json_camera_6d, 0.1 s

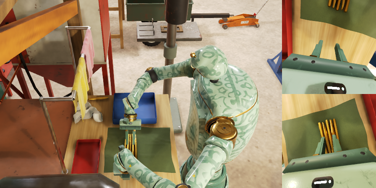R -56 255 1481, -1 99 13, -100 -1 2, 23. L -64 382 1309, 1 55 84, 100 -2 0, 40. Base. Camera 1235, 0 -75 -66
{"right": {"position": [-0.056, 0.255, 1.481], "rotation": [-0.020, 0.127, -0.992, -1.000, -0.012, 0.018], "gripper": 0.023}, "left": {"position": [-0.064, 0.382, 1.309], "rotation": [-0.015, -0.837, 0.547, 1.000, -0.017, 0.001], "gripper": 0.040}, "base": [0.000, 0.000, 0.000]}

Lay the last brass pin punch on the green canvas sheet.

{"right": {"position": [-0.059, 0.238, 1.481], "rotation": [-0.080, 0.134, -0.988, -0.996, -0.054, 0.073], "gripper": 0.026}, "left": {"position": [-0.064, 0.382, 1.309], "rotation": [-0.015, -0.837, 0.547, 1.000, -0.017, 0.001], "gripper": 0.040}, "base": [0.000, 0.000, 0.000]}
